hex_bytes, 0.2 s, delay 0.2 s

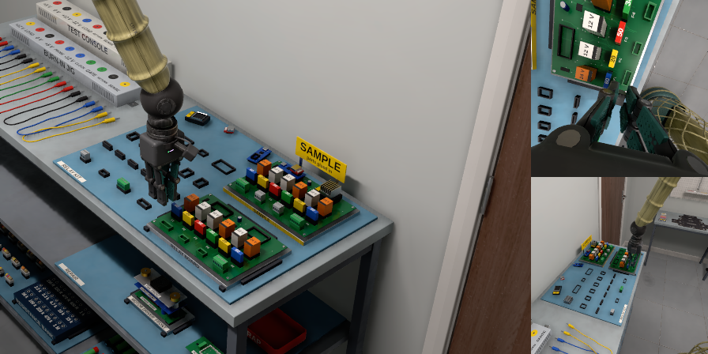R -160 1042 1470, 0 100 0, -72 0 -69, 14. Base. Camera 1147, 3 56 83, 100 -6 0

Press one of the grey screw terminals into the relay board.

A52824816800800800FF9800800800
